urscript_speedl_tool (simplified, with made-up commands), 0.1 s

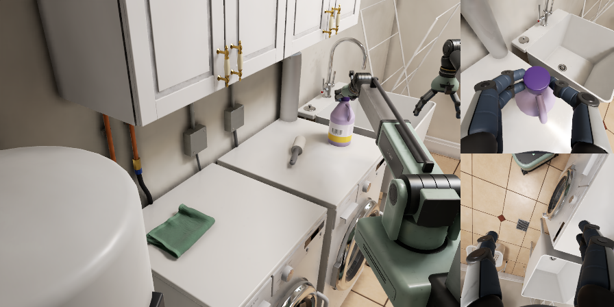R 770 646 1401, 0 100 0, -97 0 24, 126, tips 0 -75 146, 12 74 147, -12 74 147. L 507 702 1699, 1 61 80, 100 0 -2, 32, tips 0 24 145, 12 -25 146, -12 -26 146. Camera 931, -1 50 87, 100 1 0

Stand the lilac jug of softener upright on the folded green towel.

right: speedl(in_tool([-0.008, 0.005, 0.004, 0.00, 0.00, 0.00]), a=5)
right: rq_move(0)
right: set_thumb([0.000, 0.000, 0.000])
right: set_index([0.000, 0.000, 0.000])
right: set_middle([0.000, 0.000, 0.000])
left: speedl(in_tool([0.069, -0.002, -0.051, -0.03, 0.02, 0.03]), a=5)
left: rq_move(220)
left: set_thumb([0.000, 0.000, 0.000])
left: set_index([0.000, 0.000, 0.000])
left: set_middle([0.000, 0.000, 0.000])
